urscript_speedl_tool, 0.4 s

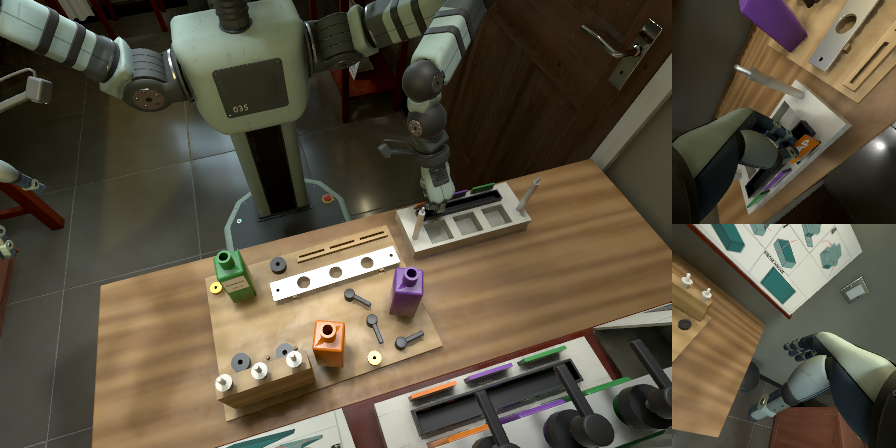R -419 398 270, 1 100 0, -1 0 -100, 81, tips 13 -10 103, 18 89 104, 3 90 105, -11 90 102. L 183 685 492, 6 96 27, -35 -24 91, 0, tips 12 -34 104, 20 -45 105, 5 -47 105, -8 -36 46. Base. Camera 1536, -3 84 54, 100 3 0

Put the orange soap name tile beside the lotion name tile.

speedl(in_tool([0.000, -0.001, -0.001, 0.00, 0.00, 0.00]), a=5) # right
rq_move(0) # right
set_thumb([0.000, 0.000, 0.000]) # right
set_index([0.000, 0.000, 0.000]) # right
set_middle([0.000, 0.000, 0.000]) # right
set_ring([0.000, 0.000, 0.000]) # right
speedl(in_tool([0.003, 0.015, 0.007, 0.51, 0.05, -0.04]), a=5) # left
rq_move(255) # left
set_thumb([0.000, 0.000, 0.000]) # left
set_index([0.000, 0.000, 0.000]) # left
set_middle([0.000, 0.000, 0.000]) # left
set_ring([0.000, 0.000, 0.000]) # left
set_base([0.000, 0.000, 0.000])
